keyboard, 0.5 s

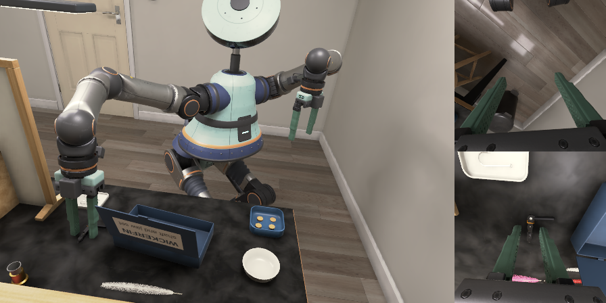R -271 459 433, -2 98 -18, 99 0 -12, 30. L 268 362 805, 0 100 0, 78 0 63, 80. Camera 473, 4 49 87, 100 -8 0

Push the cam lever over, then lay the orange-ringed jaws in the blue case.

R> s1 x30
